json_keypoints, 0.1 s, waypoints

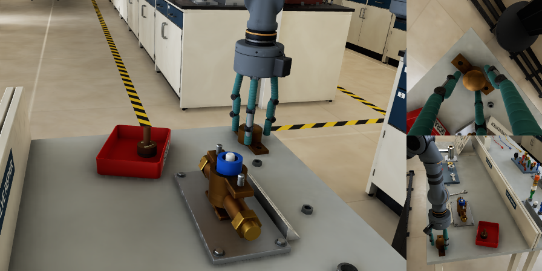R 476 -118 25, 0 0 -100, -100 -1 0, 68. Camera 837 646 396, -28 -86 -42, -96 29 6
{"arm": {"points": [475.7, -118.6, 145.4, 519.7, -117.7, 25.4, 431.4, -118.8, 25.4]}}

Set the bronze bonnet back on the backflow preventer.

{"arm": {"points": [475.7, -118.5, 145.6, 509.4, -118.0, 25.6, 442.0, -118.8, 25.6]}}
